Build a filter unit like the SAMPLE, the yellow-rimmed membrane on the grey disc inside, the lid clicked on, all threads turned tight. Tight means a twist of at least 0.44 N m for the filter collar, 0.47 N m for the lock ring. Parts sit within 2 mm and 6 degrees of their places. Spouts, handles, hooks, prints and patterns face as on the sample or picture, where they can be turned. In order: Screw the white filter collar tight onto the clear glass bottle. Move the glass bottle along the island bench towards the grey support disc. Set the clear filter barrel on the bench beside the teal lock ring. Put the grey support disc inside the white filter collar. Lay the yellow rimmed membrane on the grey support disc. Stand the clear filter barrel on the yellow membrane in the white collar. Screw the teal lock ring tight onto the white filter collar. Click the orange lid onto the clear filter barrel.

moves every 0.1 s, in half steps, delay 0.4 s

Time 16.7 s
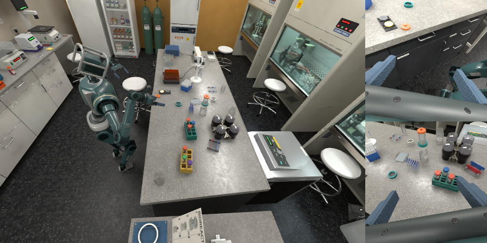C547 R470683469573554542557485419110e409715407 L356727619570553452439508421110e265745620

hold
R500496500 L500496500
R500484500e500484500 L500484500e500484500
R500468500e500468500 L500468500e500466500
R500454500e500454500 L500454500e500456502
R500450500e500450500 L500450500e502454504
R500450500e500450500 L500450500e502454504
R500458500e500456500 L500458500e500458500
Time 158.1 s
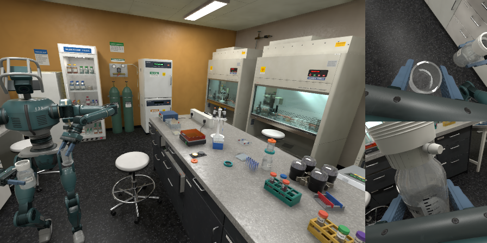C516 R292646445596524512512501401069e164611437 L332615461481573435404500528046e361574571

B573499534
B573499533
B571500533
B570500532
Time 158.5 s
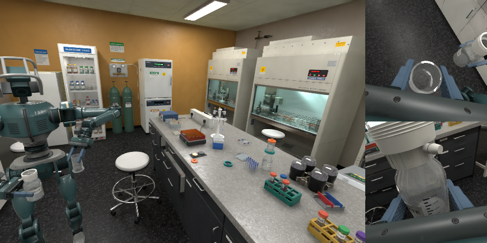C516 R320646424595524522523501403069e193611404 L357615444488573433402500518046e374574557

B569500532
B566499531
B563499529
B561499528
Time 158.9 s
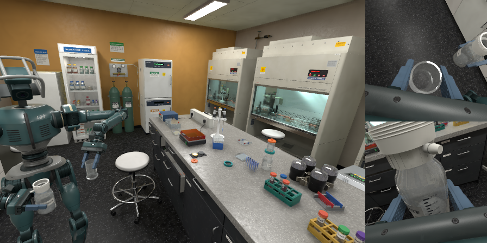C516 R348646407592524532532501405069e225611374 L384615431495573432400500508046e389574545

B559499527
B555499525
B551500524
B547500522
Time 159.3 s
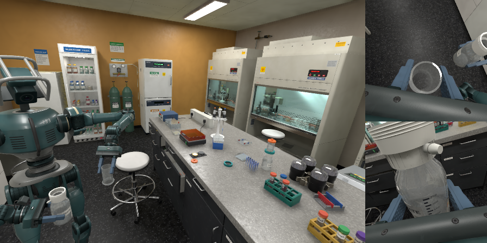C516 R376646395588524540541501409069e257611349 L409615422501573432400500499046e404574535

B543499520
B539499518
B534499516
B530499513
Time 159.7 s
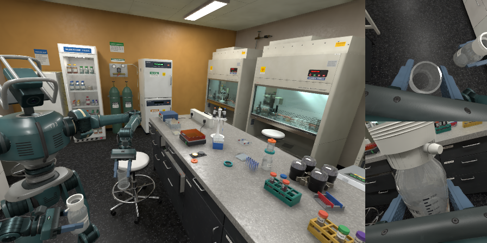C516 R399646386585524547548501412069e285611331 L430615416506573432400500491046e417574528

B525499511
B519500509
B514500507
B509500504
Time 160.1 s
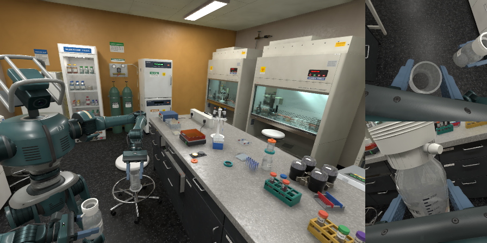C516 R416646381583524551552501415069e306611320 L445615412510573433401500486046e427574524

B504499502
hold
hold
hold
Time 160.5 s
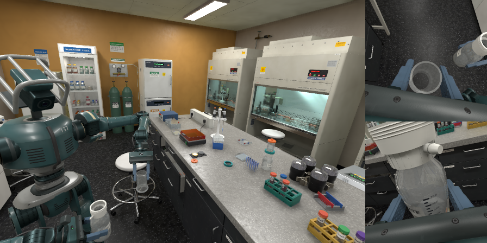C516 R424646379581524553555501416069e317611315 L453615411511573433401500483046e432574522

hold
hold
hold
hold
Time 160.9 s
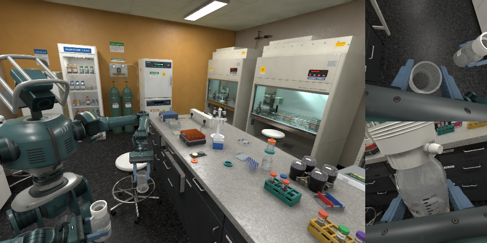C516 R424646379581524553555501416069e318611314 L453615411512573433401500483046e432574522

B503500503
B508499510
B516498519
B523498528
B530497536
